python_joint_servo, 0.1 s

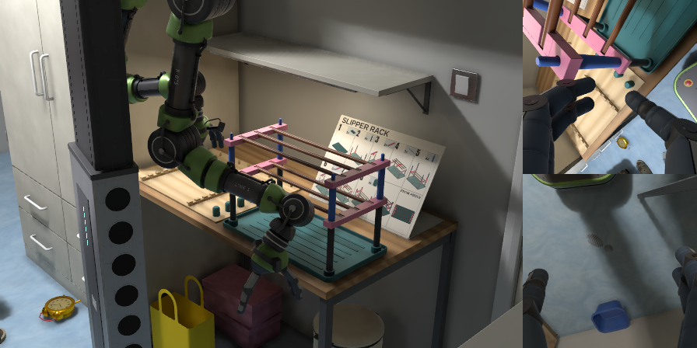R joints 53 -20 97 -31 -102 -52, 152 -407 79, 0 0 -100, 100 0 0, 126, tips 0 -75 146, 12 74 147, -12 74 147. L joints -64 -34 137 0 -95 103, 235 99 274, 55 29 -78, -56 -56 -61, 31, tips 0 25 146, 12 -23 147, -12 -23 147. Torso joints 839. Base. Camera -502 -1652 1007, 42 82 -39, 89 -45 0
right.servo_j([0.920, -0.345, 1.694, -0.549, -1.783, -0.915])
right.gripper.move(0.126)
right.move_thumb(0.000, -0.075, 0.146)
right.move_index(0.012, 0.074, 0.147)
right.move_middle(-0.012, 0.074, 0.147)
left.servo_j([-1.125, -0.594, 2.399, 0.003, -1.653, 1.797])
left.gripper.move(0.031)
left.move_thumb(0.000, 0.025, 0.146)
left.move_index(0.012, -0.023, 0.147)
left.move_middle(-0.012, -0.023, 0.147)
torso.move(0.839)
base.move(0.000, 0.000, 0.000)

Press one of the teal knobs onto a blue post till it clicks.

right.servo_j([0.921, -0.344, 1.693, -0.549, -1.782, -0.916])
left.servo_j([-0.771, -0.718, 2.441, 0.155, -1.594, 1.596])
left.gripper.move(0.032)
left.move_index(0.012, -0.025, 0.147)
left.move_middle(-0.012, -0.024, 0.147)
